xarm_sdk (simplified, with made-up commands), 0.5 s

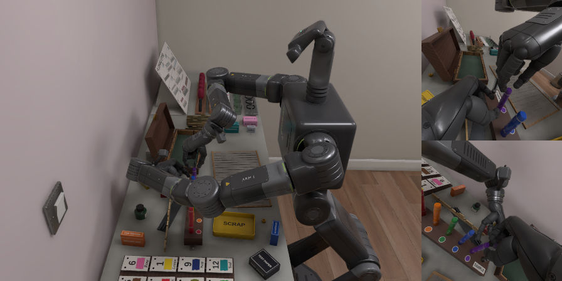R 383 -59 160, 0 1 -100, 99 11 0, 10, tips 15 29 124, 16 65 125, 7 42 70, -10 39 63, -22 40 57. L 410 -59 98, -74 -1 -67, -1 100 0, 11, tips 15 -28 124, 15 -66 126, 6 -43 74, -10 -40 66, -21 -39 60. Base. Camera 310 999 980, 1 -83 -56, -100 -2 2
right.set_servo_cartesian([382.9, -59.4, 160.1, 179.8, -0.3, 96.4])
right.set_gripper_position(85)
right.move_thumb(15.2, 28.7, 123.9)
right.move_index(15.6, 64.7, 125.1)
right.move_middle(6.5, 41.8, 70.1)
right.move_ring(-9.8, 39.2, 62.6)
right.move_little(-22.1, 40.2, 57.1)
left.set_servo_cartesian([410.2, -58.6, 97.6, 179.9, -48.1, -179.1])
left.set_gripper_position(98)
left.move_thumb(15.1, -28.3, 124.0)
left.move_index(15.1, -65.6, 125.5)
left.move_middle(6.3, -43.1, 73.6)
left.move_ring(-9.7, -40.2, 66.0)
left.move_little(-21.0, -39.5, 59.6)
base.move(0.0, 0.0, 0.0)

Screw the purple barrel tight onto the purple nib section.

right.set_servo_cartesian([382.6, -58.6, 176.9, 179.9, -0.3, 96.5])
right.set_gripper_position(93)
right.move_thumb(15.3, 28.2, 123.9)
right.move_index(14.7, 64.8, 125.1)
right.move_middle(6.5, 42.7, 72.9)
right.move_ring(-9.8, 39.6, 65.3)
right.move_little(-21.1, 39.5, 59.0)
left.set_servo_cartesian([410.1, -58.6, 97.4, 179.9, -48.1, -179.1])
left.set_gripper_position(101)
left.move_thumb(15.4, -28.8, 124.0)
left.move_index(14.8, -65.0, 125.5)
left.move_middle(6.1, -43.5, 73.0)
left.move_ring(-9.7, -40.2, 65.4)
left.move_little(-20.8, -39.5, 59.7)
